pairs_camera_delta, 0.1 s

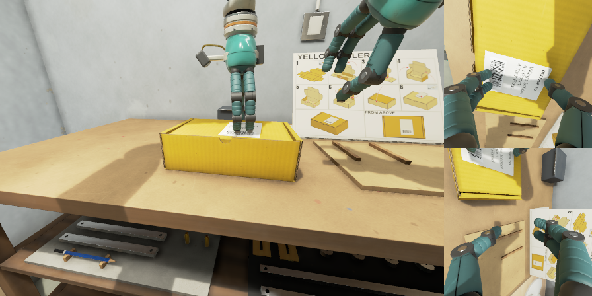R 197 -119 285, -3 49 87, 12 -86 49, 54, tips 0 -36 146, 12 34 147, -12 35 147. L 41 -61 358, 5 94 34, 4 -34 94, 89, tips 0 54 146, 12 -52 147, -12 -52 147. Base. Head 10 20. Camera 158, 0 -94 -34

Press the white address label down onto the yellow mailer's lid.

R: position x=+0 y=+0 z=+0 grip=+26 thumb thumb_x=+0 thumb_y=-13 thumb_z=+0 index index_x=+0 index_y=+13 index_z=+0 middle middle_x=+0 middle_y=+13 middle_z=+0 | L: position x=+0 y=-15 z=-6 rotation rx=-0.3 ry=+0.0 rz=-0.1 grip=+11 thumb thumb_x=+0 thumb_y=+4 thumb_z=+0 index index_x=+0 index_y=-5 index_z=-1 middle middle_x=+0 middle_y=-6 middle_z=+0 | base forward=+0 left=+0 turn_left=+0.0
